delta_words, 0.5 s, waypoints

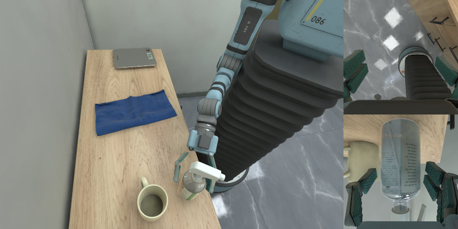R 126 495 139, -20 44 -88, 97 -1 -23, 88. L 447 371 -41, 0 100 0, -90 0 45, 120. Camera 1374, 10 79 61, 99 -13 0

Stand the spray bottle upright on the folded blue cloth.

R away 1 tipaway 0 close 26 L right 1
